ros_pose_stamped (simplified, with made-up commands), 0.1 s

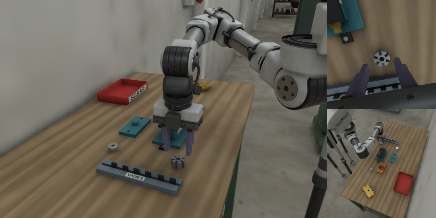R 507 139 937, 0 0 -100, -100 0 0, 48. Base. Camera 321 667 1316, 35 -83 -43, -92 -38 -2
pose: {position: {x: 0.5074, y: 0.1385, z: 0.9369}, orientation: {x: 0.708, y: -0.706, z: -0.001, w: 0.000}}
gripper: {position: 0.0480}
base: {forward: 0.0000, left: 0.0000, turn_left: 0.000}

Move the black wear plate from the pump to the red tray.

pose: {position: {x: 0.5088, y: 0.1343, z: 0.9759}, orientation: {x: 0.708, y: -0.706, z: 0.000, w: 0.000}}
gripper: {position: 0.0720}
